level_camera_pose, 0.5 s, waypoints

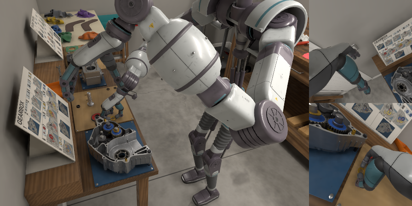R -216 890 991, 0 100 0, -94 0 -35, 12, tips 24 34 133, 26 78 135, 9 54 85. L -156 375 548, 0 100 0, 94 0 35, 119, tips 22 14 152, 30 -130 154, 6 -130 154. Base. Camera 895, 2 61 79, 100 -3 0
R446722498500600500406500465012t500500500i500500500m500500500 L461594387500600500594500535119t500500500i500500500m500500500 B500500500

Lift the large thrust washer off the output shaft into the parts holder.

R446725498500600500406500465009t500501499i500496498
